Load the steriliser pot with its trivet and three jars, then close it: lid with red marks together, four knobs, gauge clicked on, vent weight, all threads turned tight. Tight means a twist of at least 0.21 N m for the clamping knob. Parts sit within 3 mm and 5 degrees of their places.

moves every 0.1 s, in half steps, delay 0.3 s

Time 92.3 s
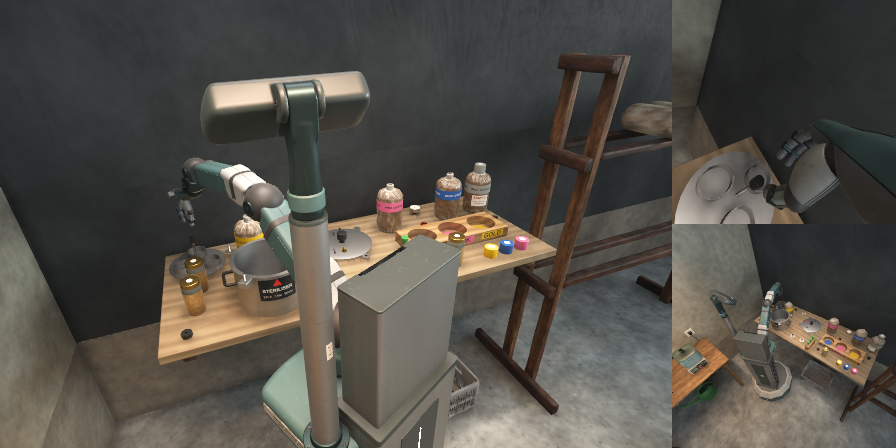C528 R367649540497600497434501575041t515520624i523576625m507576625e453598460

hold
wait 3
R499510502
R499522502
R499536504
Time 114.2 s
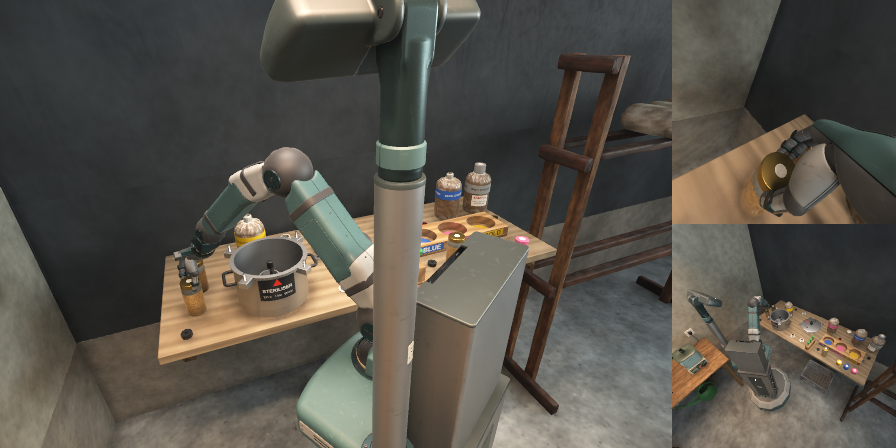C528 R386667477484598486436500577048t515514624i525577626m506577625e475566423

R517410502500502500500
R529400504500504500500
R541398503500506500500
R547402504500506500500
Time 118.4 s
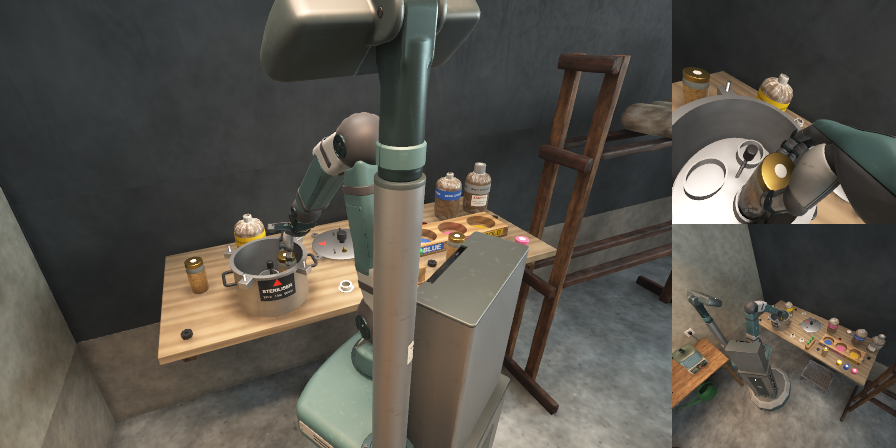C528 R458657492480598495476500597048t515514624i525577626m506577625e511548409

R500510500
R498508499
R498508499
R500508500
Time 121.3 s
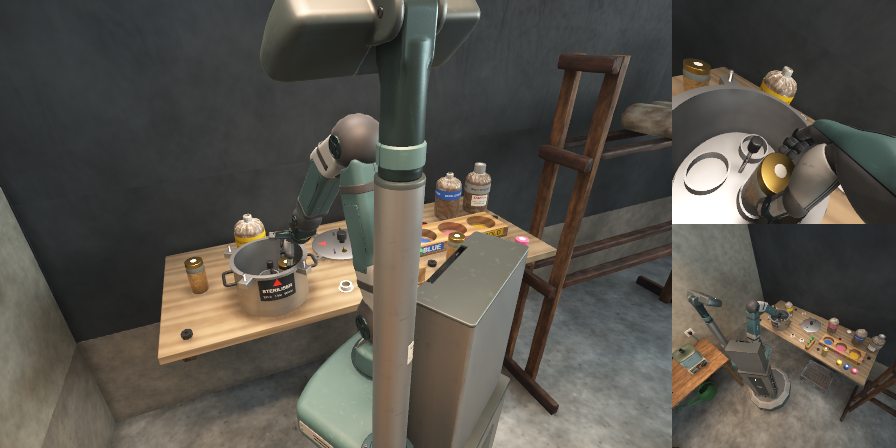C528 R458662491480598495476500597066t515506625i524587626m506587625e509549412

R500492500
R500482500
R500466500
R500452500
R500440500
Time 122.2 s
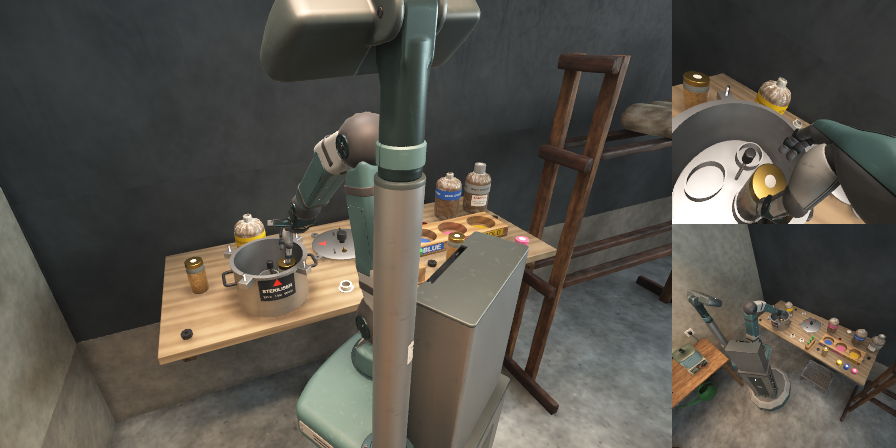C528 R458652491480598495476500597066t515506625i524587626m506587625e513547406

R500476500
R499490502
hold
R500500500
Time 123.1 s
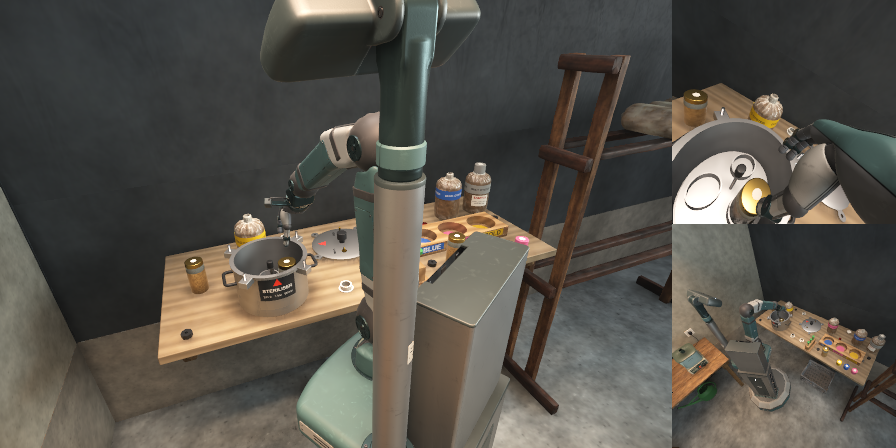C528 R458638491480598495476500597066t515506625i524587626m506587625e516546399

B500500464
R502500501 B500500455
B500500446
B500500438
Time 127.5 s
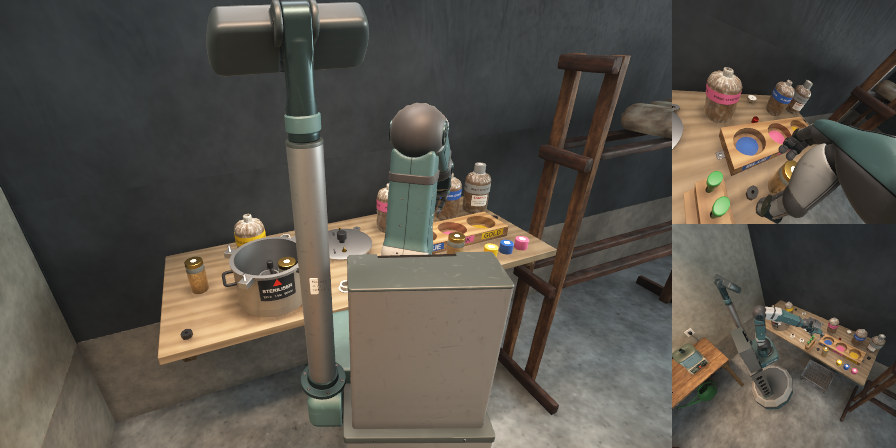C528 R572638518484598513561500579066t515506625i524587626m506587625e536546415

hold
R511498499502504501500t500495500i500505500m500505500
R524494496503512503500
R543490494507520506500
R563488491510530509500m500502500
R584494491513538512500
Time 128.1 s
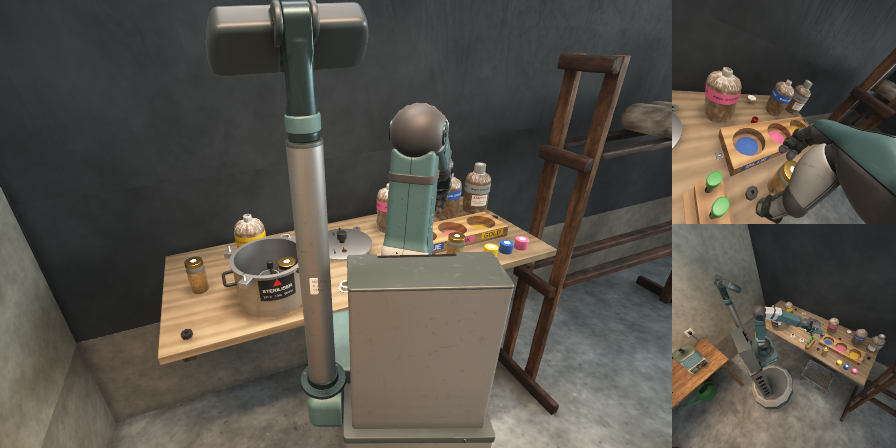C528 R573638518484598513562500578068t515506625i524588626m506588625e536546415

R595506494515540513500
R595530502514536510500
R584554511512530508500
R557564518509520505500
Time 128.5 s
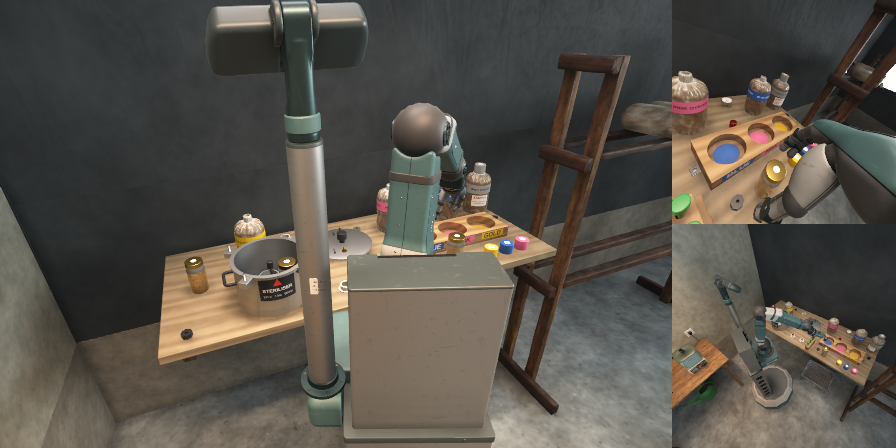C528 R585636517481595524577499563075t515502625i524592626m506592625e537547415

R530562519506510502500
R511546513
R502528509502500501500
R501512504
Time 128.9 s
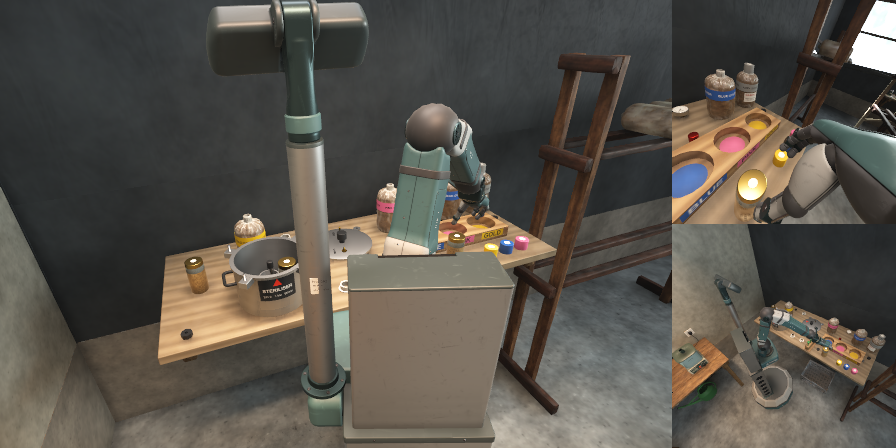C528 R601646520481591536589500545076t515502625i524592626m506592625e545549426

R500506500
hold
R500500500
hold
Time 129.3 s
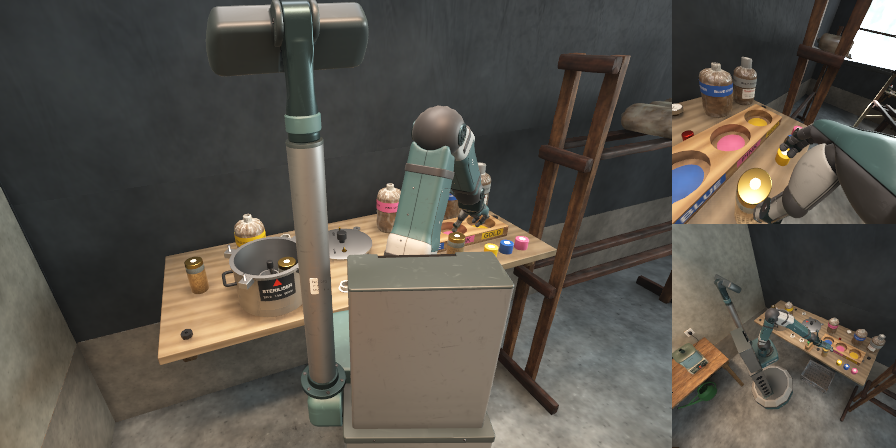C528 R603653523481591538590500544076t515502625i524592626m506592625e549551431

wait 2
R497508503500498500500
R495520509
R492534514500496500500
R488544520501494498500t500503500i500497500m500496500
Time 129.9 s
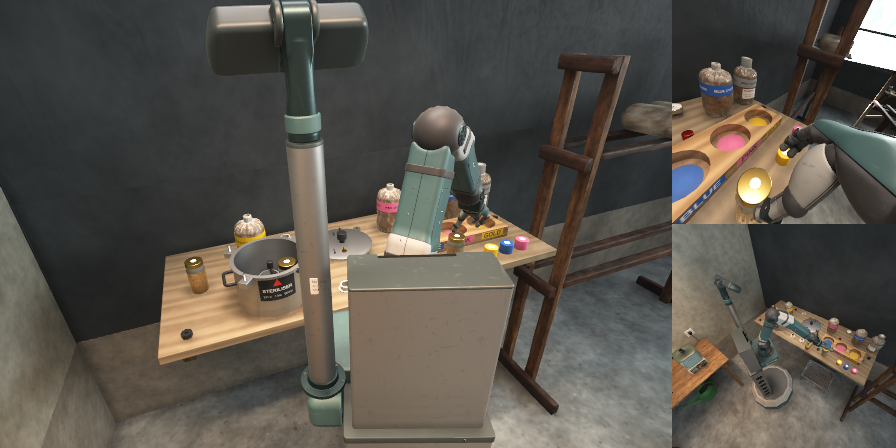C528 R603653523481591538590500544076t515502625i524592626m506592625e549551431

R488546520t500505500i500498500m500498500
R491542518500496500500t500503500i500497500m500497500
R492532512t500506500i500497500m500497500
R493522509500498500500t500499500i500501500m500499500
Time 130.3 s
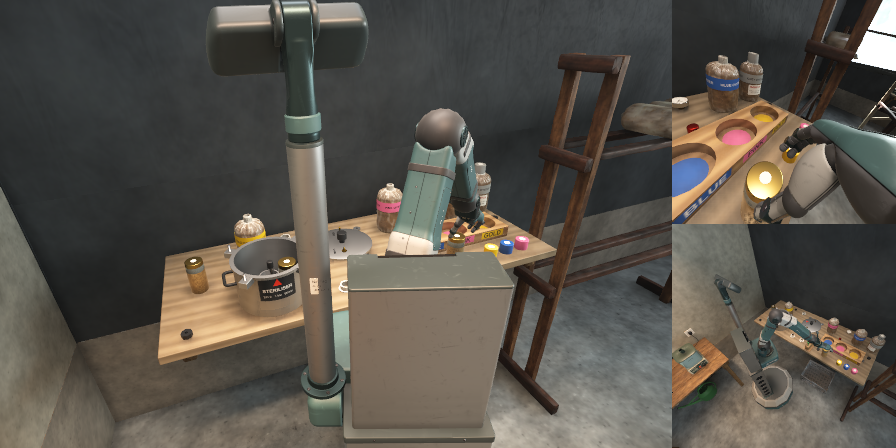C528 R600661526481591537588499547073t515503625i524590626m506591625e552553436

R496512505t500499500i500501500
Ri500501500
Ri500499500
Rt500504500i500496500m500495500
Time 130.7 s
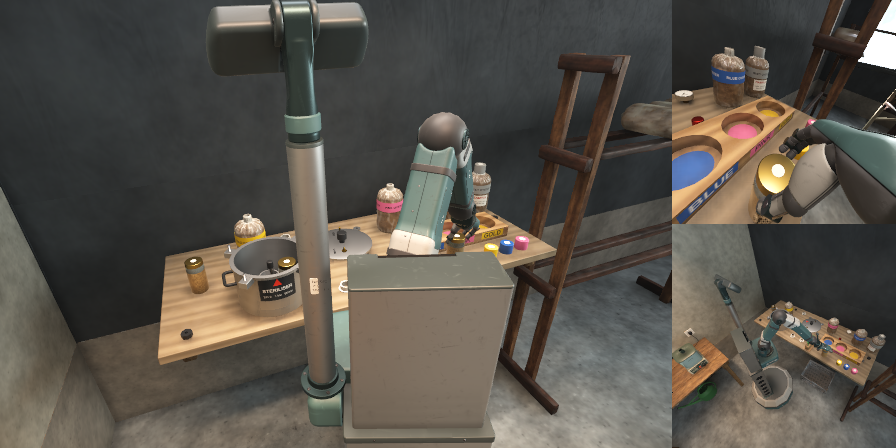C528 R599667529480591537587500548067t515506625i524589626m506588625e554556441

hold
Rt500504500i500496500m500495500
Rt500504500i500496500m500495500
Rt500504500i500496500m500495500
Rt500504500i500496500m500495500
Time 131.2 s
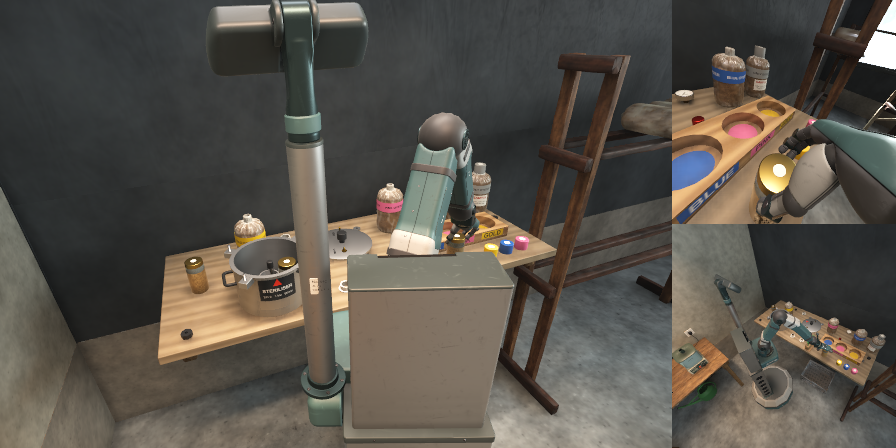C528 R599667529480591537587500548063t515508625i524586626m506585625e554557442

Rt500499500i500495500m500495500
Ri500495500m500495500
Ri500495500m501500500
Ri500494500m500501500
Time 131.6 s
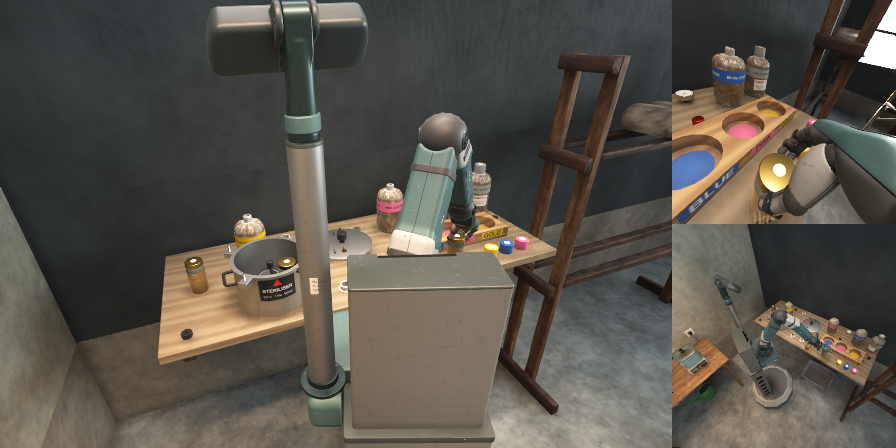C528 R599667529480591537587500548054t515511625i524582626m506579626e554557442

Ri500494500
Rt500505499i500498499m500496499
Rt501514499i499495499m500493498
Rt501521497i499492498m500490497
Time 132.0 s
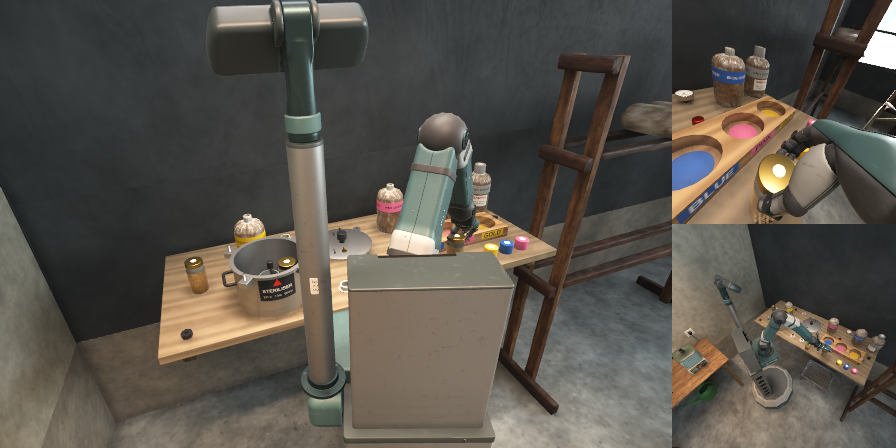C528 R599667529480591537587500548053t515509625i524576626m507578626e554557442

Rt501520498i499490499
Rt501521497i499488498m500489497
Rm500489498
hold
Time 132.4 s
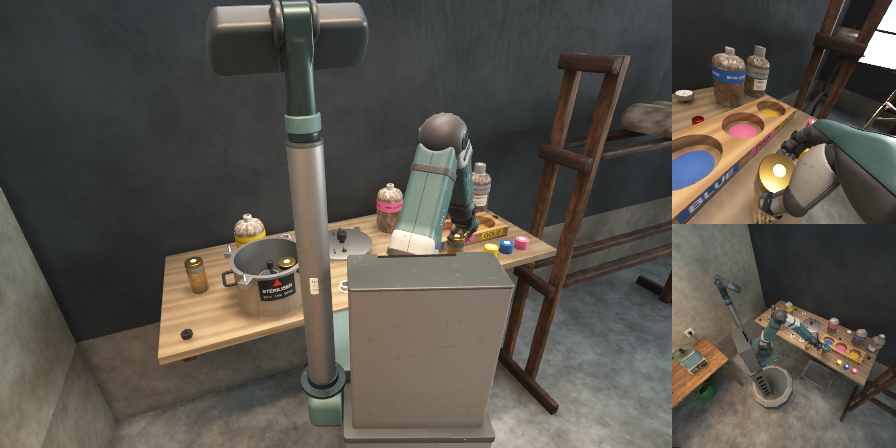C528 R599667529480591537587500548049t515512624i524575625m506576625e554557442

hold
R500488500
R498474499
R494452500
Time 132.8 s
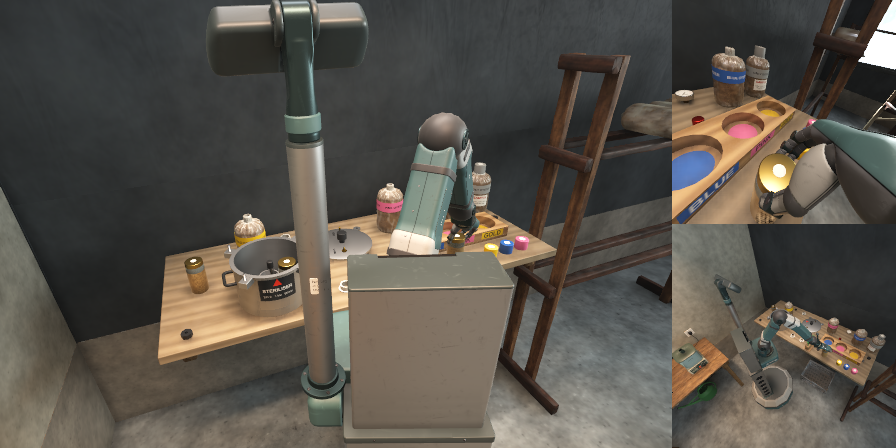C528 R599667529480591537587500548048t515512624i525575625m506576625e554557442

R486432498500498500500
R463420498500494500500
R440418498500488500500
R424420495500486500500
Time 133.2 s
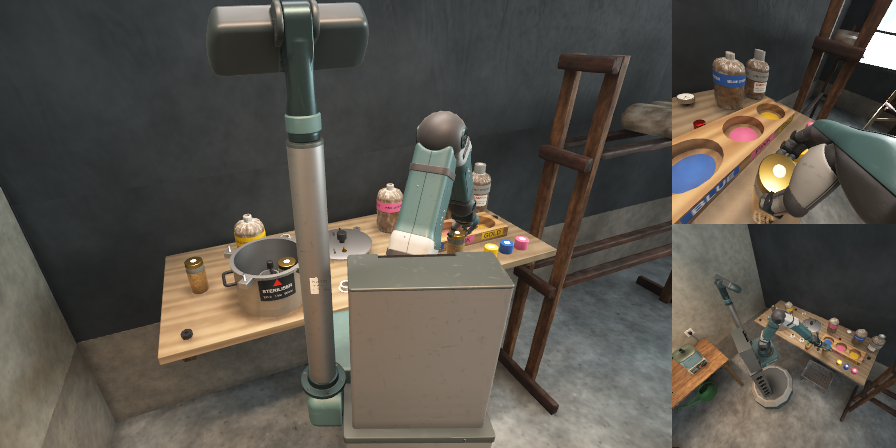C528 R599662529480591537587500549048t515512624i525575625m506575625e552555439

R416424495500484500500t503521497i498489498
R409430497500482500500
R405434498499482502500
R403438497499480502500
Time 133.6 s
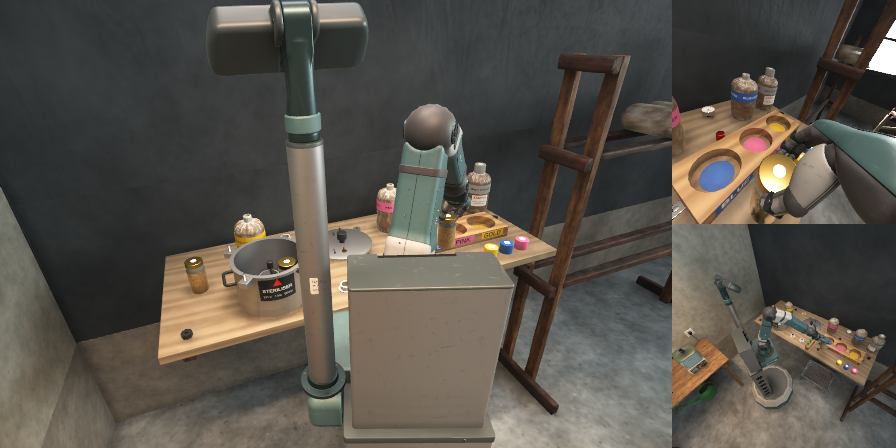C528 R587645528478591535584499555048t514512624i525575625m506575625e543549427

R401440499500480500500
R397446498499478502500
R394450499499476502500
R392454498500476500500
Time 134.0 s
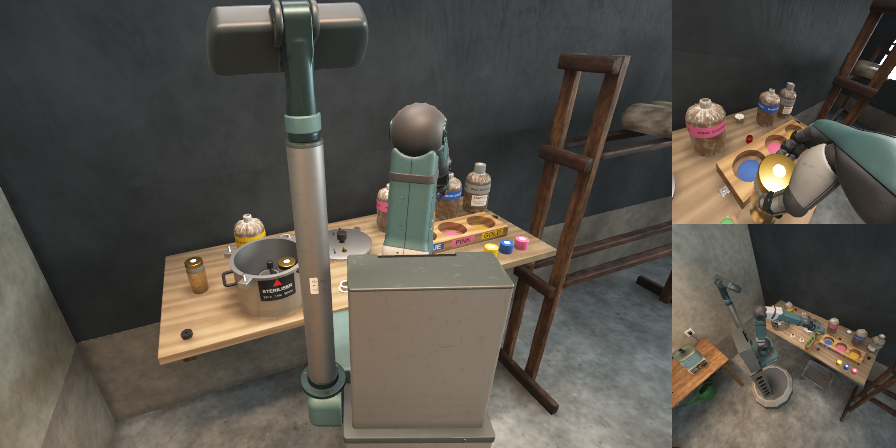C528 R568631527473591532576499565048t515512624i524575625m506575625e535546414

R389460495499474502500
R387464495499474502500
R386468492499474502500
R386470491501474502500
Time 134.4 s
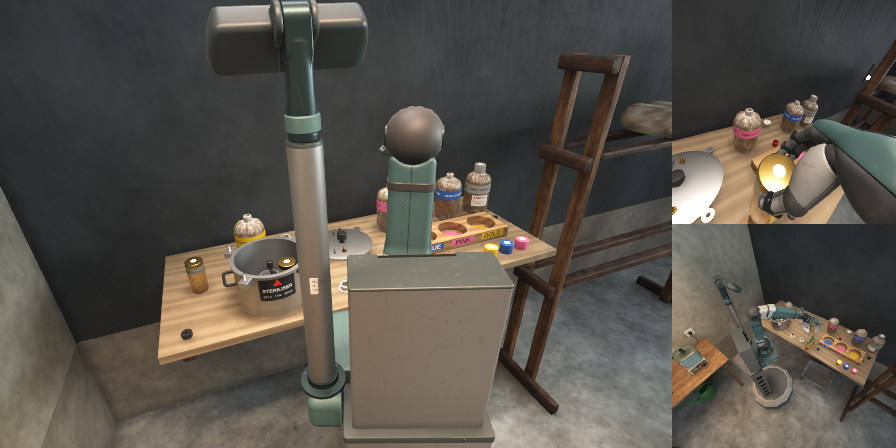C528 R547621526468591527563499577048t515512624i524575625m506575625e532546405

R385470486501472502500
R386468484500472500500
R385468480499472502500
R387468474499474502500
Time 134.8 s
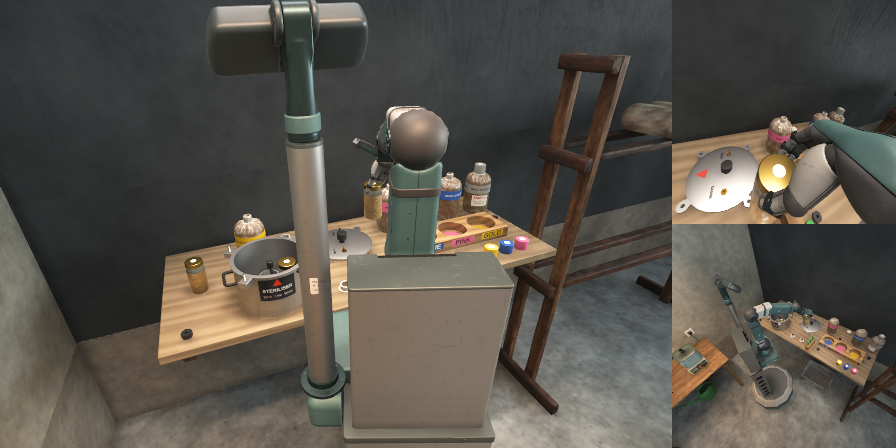C528 R524614523463591520548500588048t515512624i524575625m506575625e532546400

R388470470499474502500
R389472466499472502500
R390476462499472502500
R390484456499472502500
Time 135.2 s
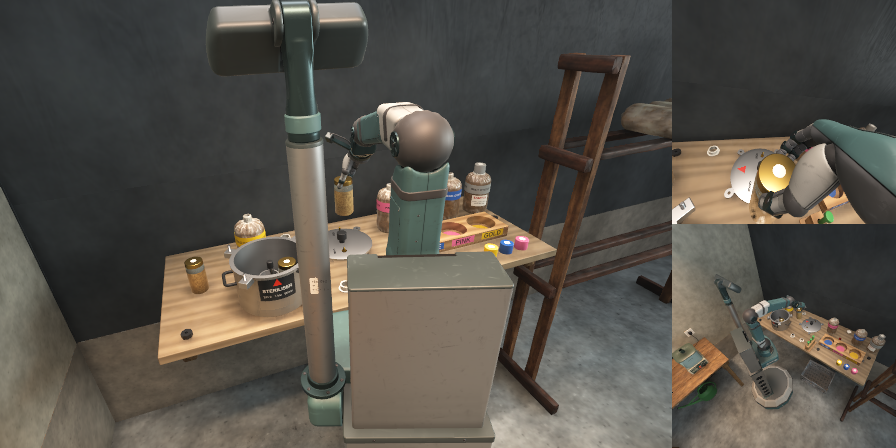C528 R501607519460591512529500596048t515512624i524575625m506575625e534546398

R391492452499472502500
R392504448499472502500
R395514445499472502500
R400526440499472502500
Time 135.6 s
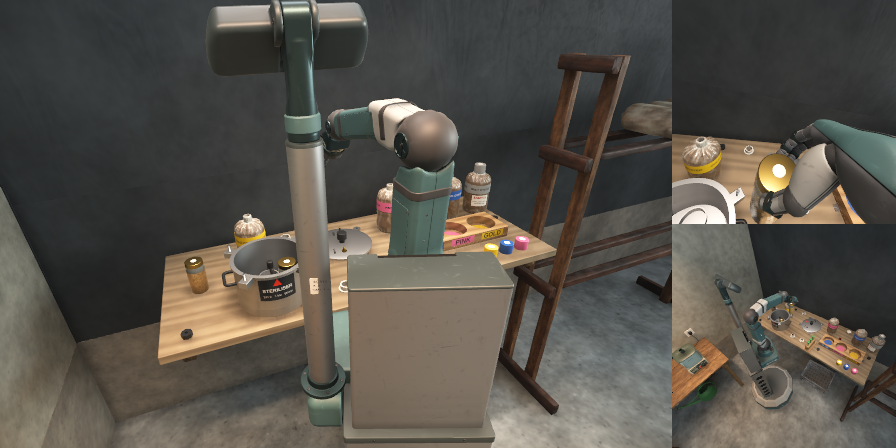C528 R478603511459591504509500600048t515512624i524575625m506575625e536546399

R405536440499474502500
R409546441499476502500
R414554442499476502500
R425564448499480502500
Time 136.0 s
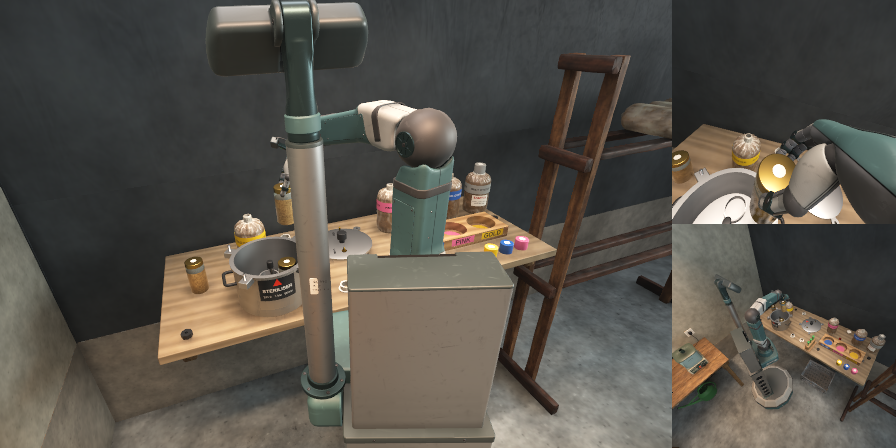C528 R457605499459591495489500599048t515512624i524575625m506575625e536546402

R440570456499484502500
R461566470500490500500
R482560484
R493558494500498500500
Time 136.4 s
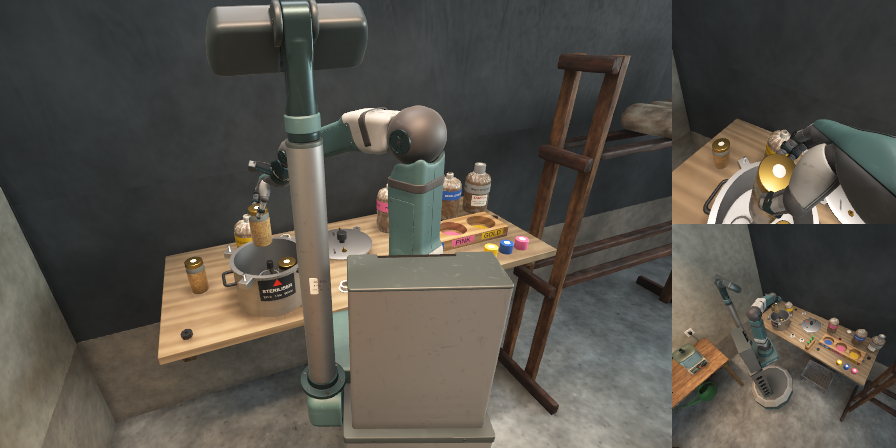C528 R440617488460591489473500596048t516512624i524575625m506575625e533546407

R499554498
R498552499
R500554500
R502554501
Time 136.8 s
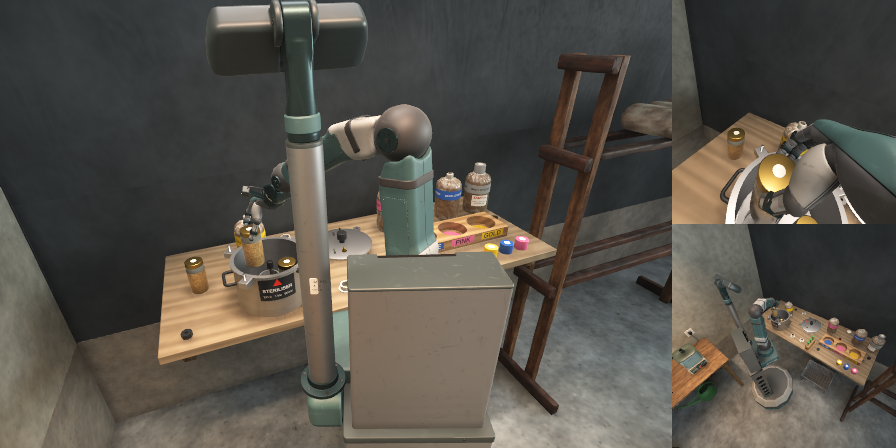C528 R435631484460591486468500595048t516512624i524575625m506575625e528546411

R502552499
R502552499
R500550500
R500540500
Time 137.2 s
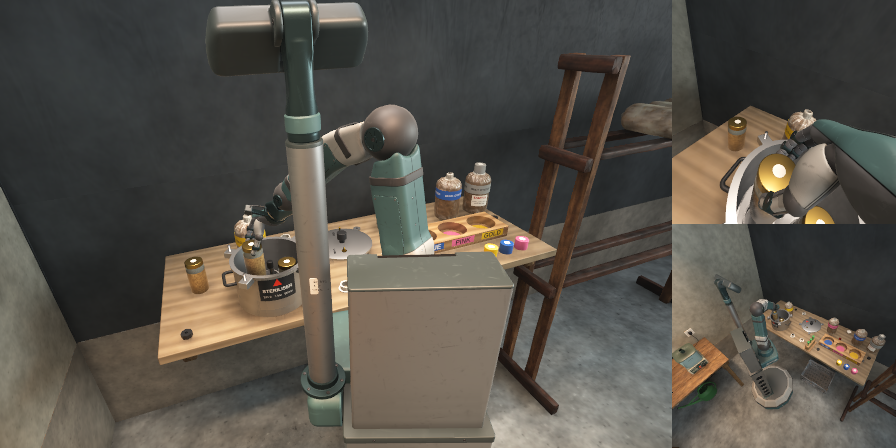C528 R435643484460591486468500595048t516512624i524575625m506575625e523547416

R502528501
R502514501
hold
hold
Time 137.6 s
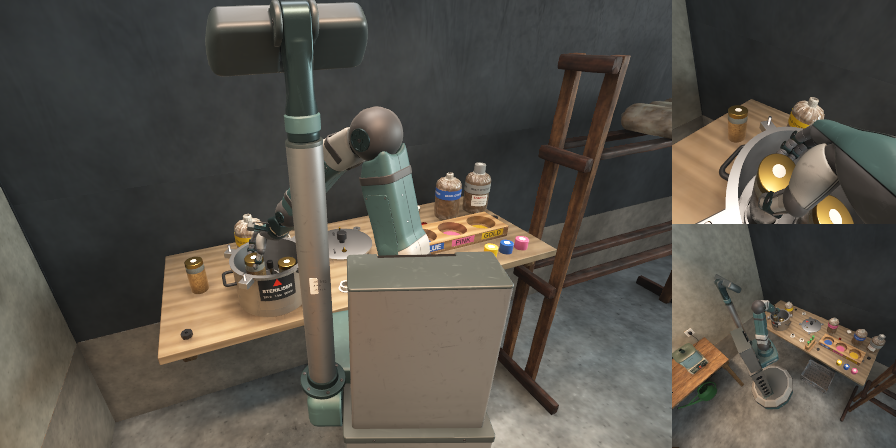C528 R435654484460591486468500595048t516512624i524575625m506575625e517548421

hold
hold
R500498500
R501500498499502502500
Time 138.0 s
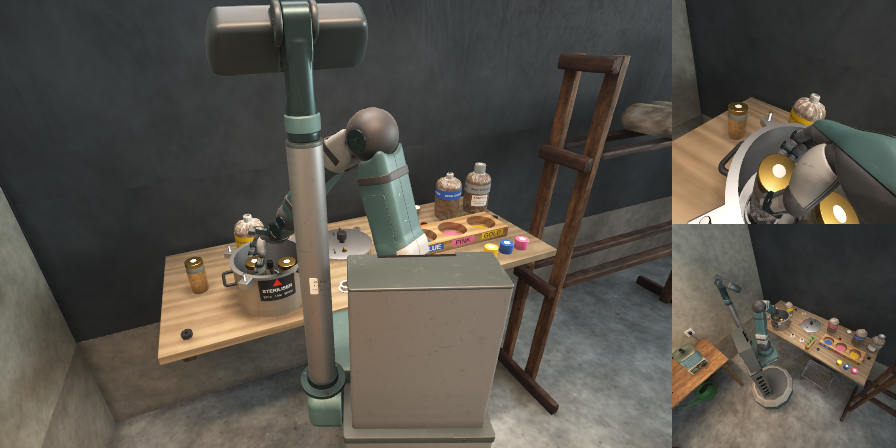C528 R435656484460591486468500595048t516512624i524575625m506575625e516549422

R499504498
R501508498
R500508500
R500508500
R501508498
